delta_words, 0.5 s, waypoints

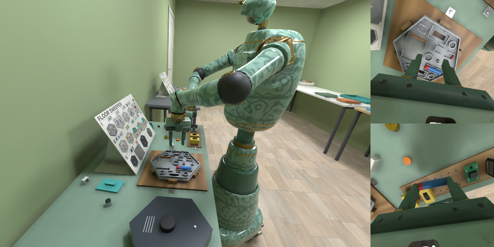R 48 436 995, 0 100 1, 22 -1 98, 64. L -16 389 700, 0 100 0, 98 0 22, 47. Base. Camera 512, 2 38 92, 100 -6 0

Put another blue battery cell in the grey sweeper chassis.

R left 27 up 12 near 35 ccw 50 close 10 L right 0 B500500500
